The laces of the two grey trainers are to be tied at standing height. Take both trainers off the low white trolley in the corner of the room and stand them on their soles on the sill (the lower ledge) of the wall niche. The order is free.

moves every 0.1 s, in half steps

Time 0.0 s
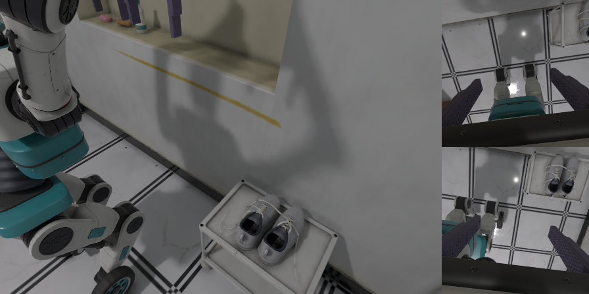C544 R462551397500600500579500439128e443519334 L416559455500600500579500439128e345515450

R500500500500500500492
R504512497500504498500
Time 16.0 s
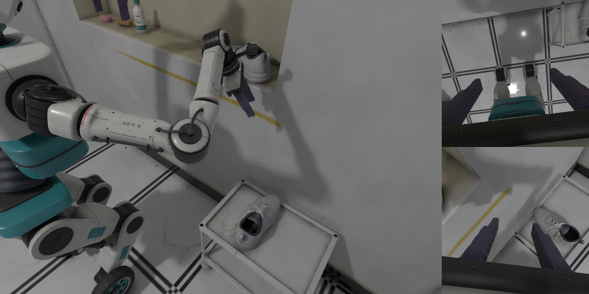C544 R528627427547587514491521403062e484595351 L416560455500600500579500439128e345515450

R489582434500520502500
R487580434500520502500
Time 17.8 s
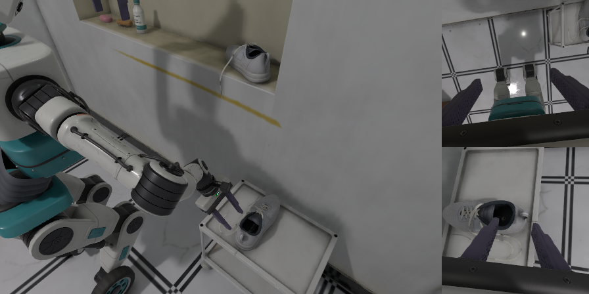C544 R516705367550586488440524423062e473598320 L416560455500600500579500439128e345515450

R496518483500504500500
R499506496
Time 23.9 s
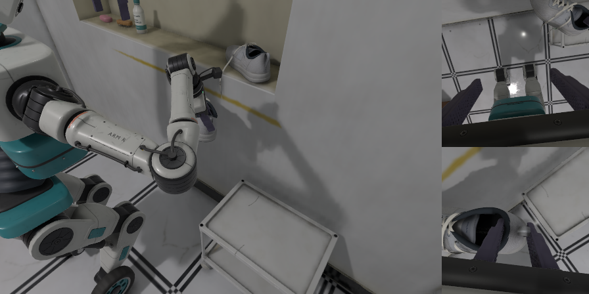C544 R492636424527592530518526405040e479595332 L416559455500600500579500439128e345515450

R468424576512474500500e520518575
R469424579510474499500e521508587
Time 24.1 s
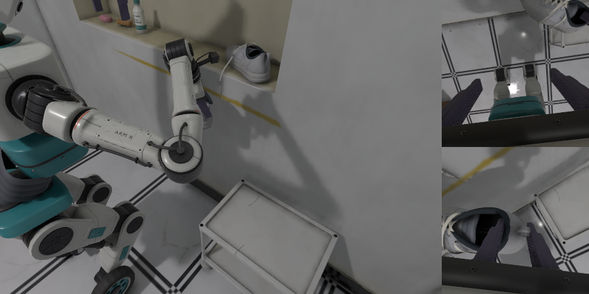C544 R488627432523591536528529408040e482597341 L416560455500600500579500439128e345515450

R471424581510476497500e516502591
R473424581511478495500e510494590
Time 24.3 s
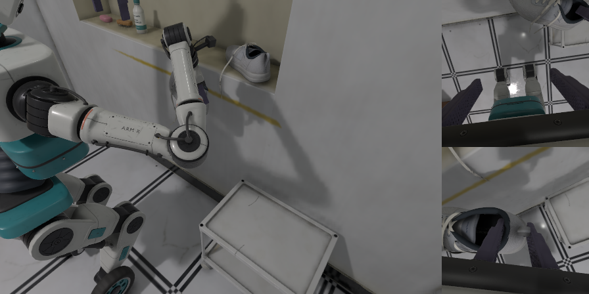C544 R485619441520590540537530412040e484598352 L416560455500600500579500439128e345515450

R475426581511480495500e507478586
R477430584508480497500e504462577
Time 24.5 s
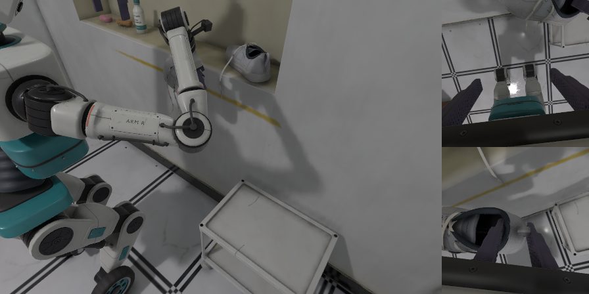C544 R482611450519588543544532416040e485595362 L416560455500600500579500439128e345515450

R483430586509482495500e498456578
R490434589509488493500e491460582
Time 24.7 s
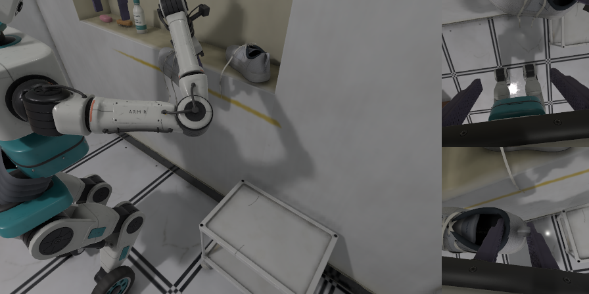C544 R481605457517587545550532419040e485590371 L416559455500600500579500439128e345514450

R504444591507494493500e485458585
R518454595503500492500
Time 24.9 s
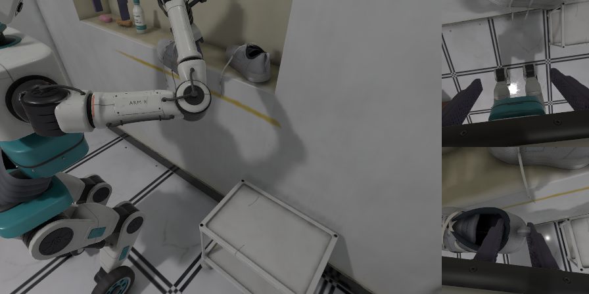C544 R481597470519586547554531422040e483585381 L416560455500600500579500439128e345515450

R525464598503506492500
R531474601501510492500
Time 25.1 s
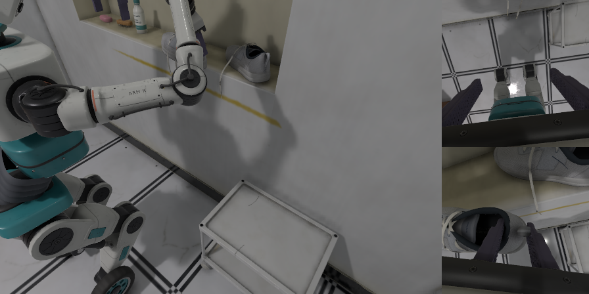C544 R483593481522586546554529420040e479580391 L416559455500600500579500439128e345515450

R535484601501512494500
R535490599503510494500
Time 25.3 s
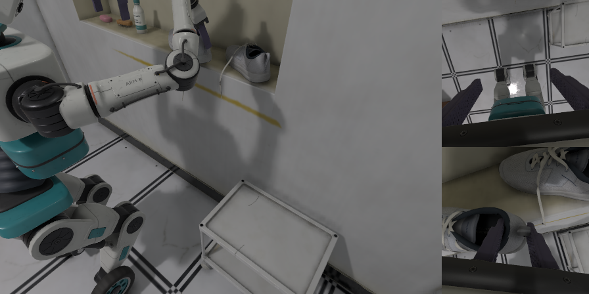C544 R487591492527586543551526418040e474575401 L416560455500600500579500439128e345515450

R533498589503508494500
R526504578503506496500
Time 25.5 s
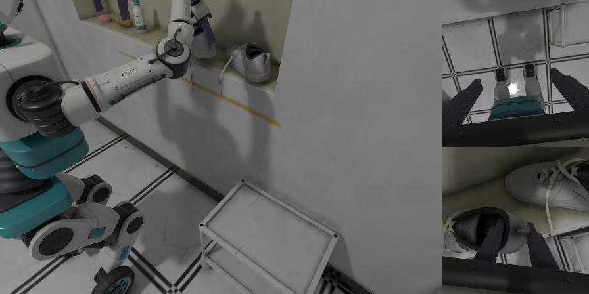C544 R490591500529586542549525416040e467571409 L416560455500600500579500439128e345515450

R522512563502506498500
R518518547
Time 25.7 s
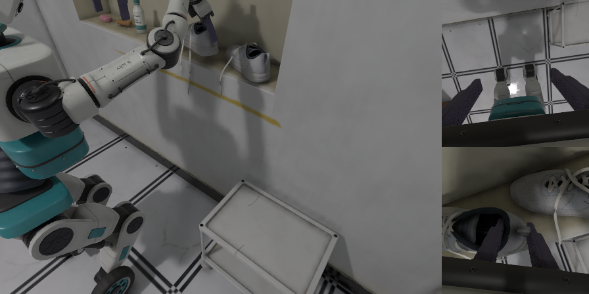C544 R493592510531586541547523415040e460568416 L416560455500600500579500439128e345515450

R511526526504502499500
R505530509
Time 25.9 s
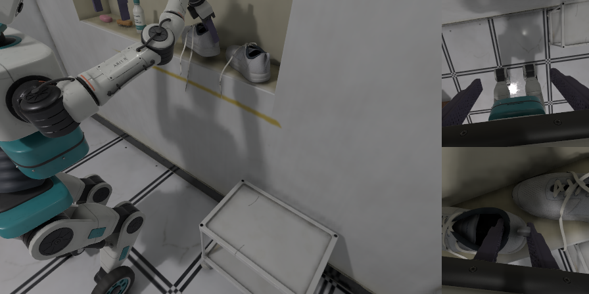C544 R494595513533585541547523415040e458568418 L416560455500600500579500439128e345515450

R504528501
R500522500
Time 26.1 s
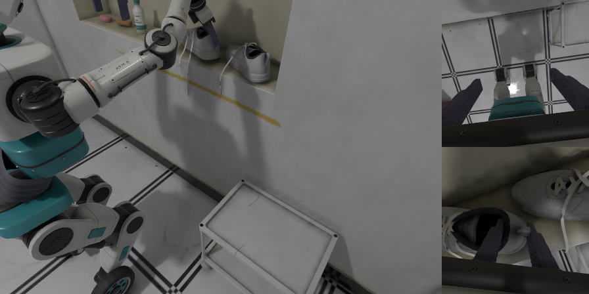C544 R494598513533585541546523415040e459571417 L416560455500600500579500439128e345515450

R500516502502500502500
R500514500
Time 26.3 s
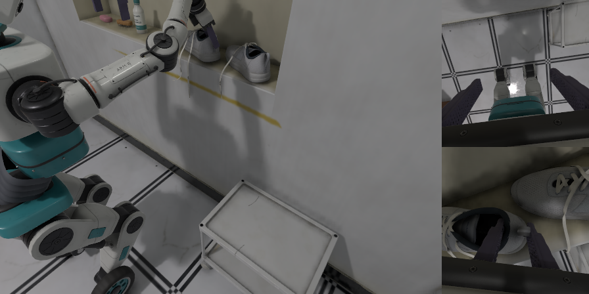C544 R494600513533585541546524415040e460572417 L416560455500600500579500439128e345515450

R500508500502500502500
R500500500
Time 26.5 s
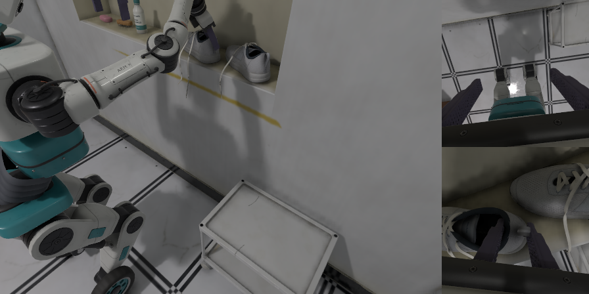C544 R494602513532585541546524415040e460573417 L416560455500600500579500439128e345515450

hold
hold
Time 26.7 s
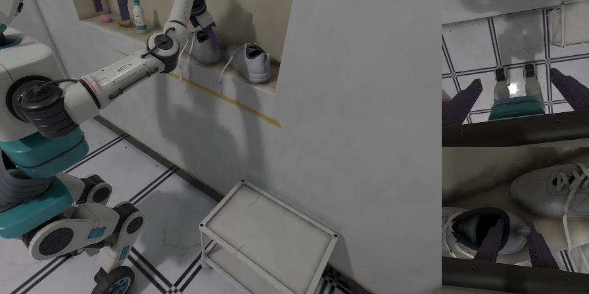C544 R494602513532585541546524415040e460572417 L416560455500600500579500439128e345515450

hold
hold
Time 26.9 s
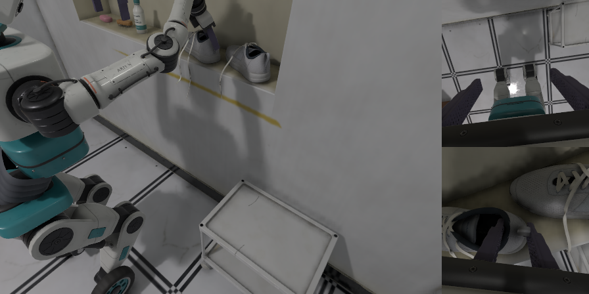C544 R494602513532585541546524415040e460572417 L416560455500600500579500439128e345515450

hold
R500496500
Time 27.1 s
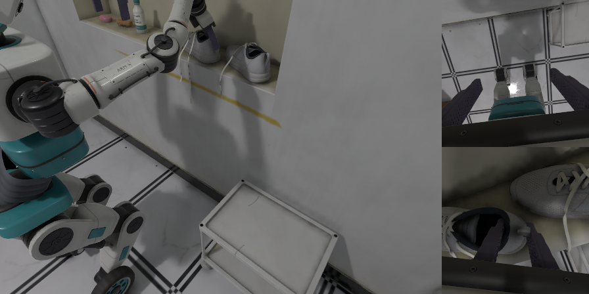C544 R494602513532585541546524415040e460572417 L416560455500600500579500439128e345515450

hold
hold
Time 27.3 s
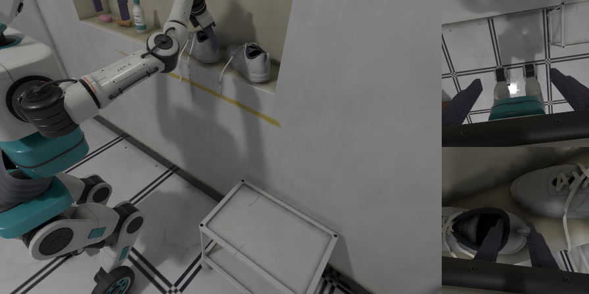C544 R494601513532585541546524415040e460572417 L416560455500600500579500439128e345515450

hold
hold
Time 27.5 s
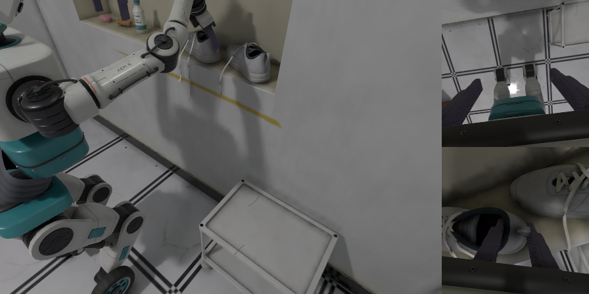C544 R494601513532585541546524415040e460572417 L416560455500600500579500439128e345515450

hold
R500498502500500502521
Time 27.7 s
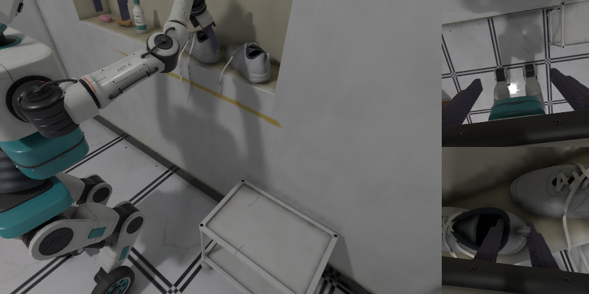C544 R494601513532585541546524415040e460572417 L416560455500600500579500439128e345515450

hold
R498498502502500500500
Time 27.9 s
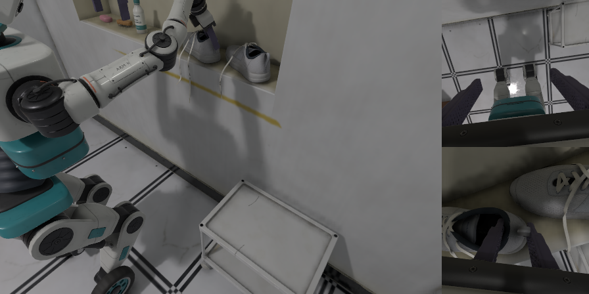C544 R494601513532586540546523414040e459571418 L416560455500600500579500439128e345515450

hold
hold
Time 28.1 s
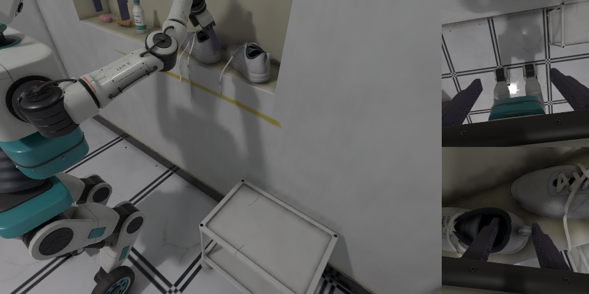C544 R494601513532585541546523415060e460572417 L416559455500600500579500439128e345515450

hold
R499494496
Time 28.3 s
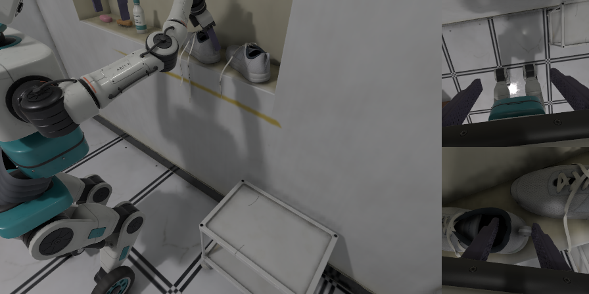C544 R494601513532585541546524415061e460572417 L416560455500600500579500439128e345515450

R493480489
R486462482
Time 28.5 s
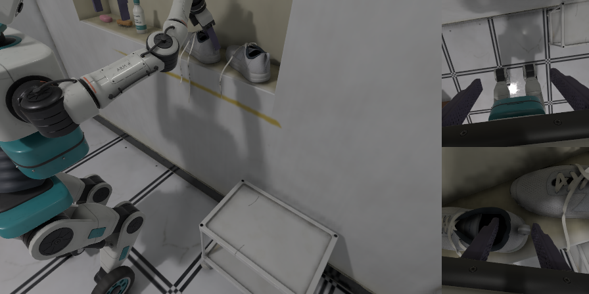C544 R494599512532585541546524415061e461571416 L416560455500600500579500439128e345515450

R479448475
R476442469
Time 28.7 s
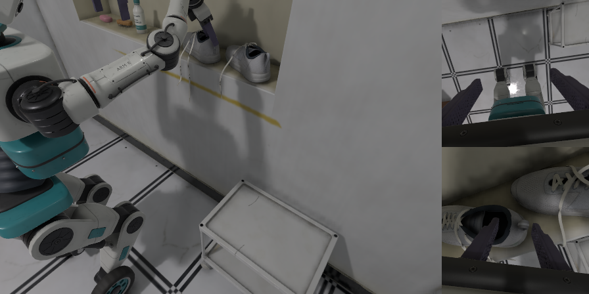C544 R491593509532585541546524415061e462569414 L416560455500600500579500439128e345515450

R473442462e512484483
R464454455e519494476
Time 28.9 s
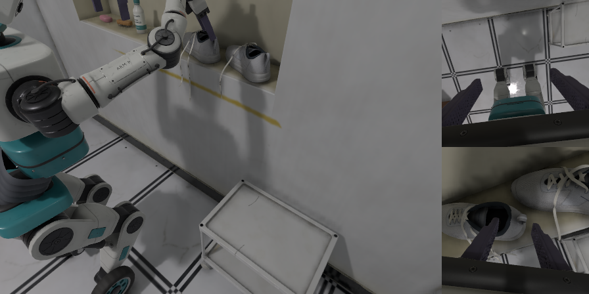C544 R488587505532585541546524415061e463567412 L416560455500600500579500439128e345515450

R455472442e530508468
R450488435
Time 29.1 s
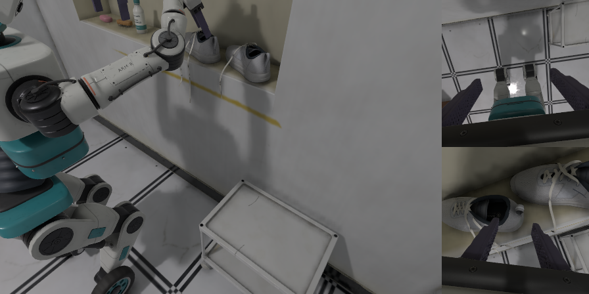C544 R483583499532585542546524415061e467568409 L416560455500600500579500439128e345515450

R452498437e532508460
R460504448e525494461
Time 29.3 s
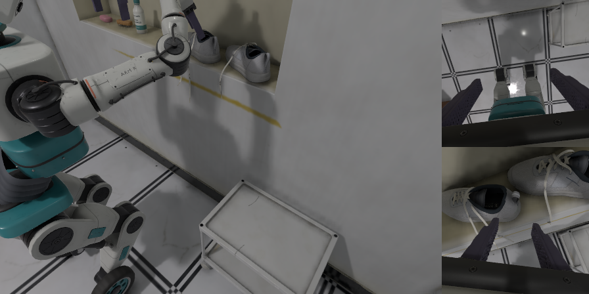C544 R478583492533585542546524415061e470569404 L416560455500600500579500439128e345515450

R470504464e516484468
R483502480e509486479
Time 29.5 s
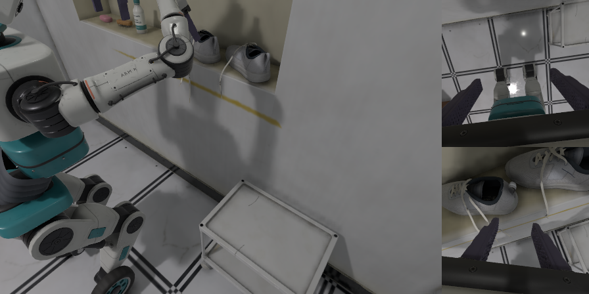C544 R475583488533585542546524415061e473568400 L416559455500600500579500439128e345515450

hold
hold
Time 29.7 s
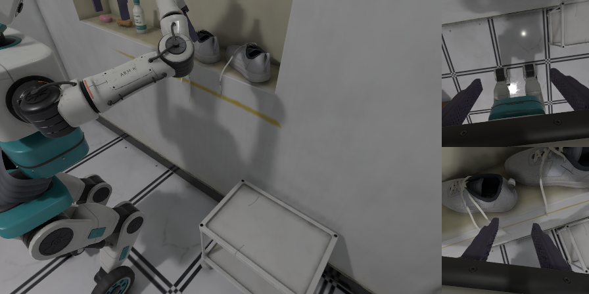C544 R474583487532585542546524415061e473567399 L416559455500600500579500439128e345515450

R500502500
hold
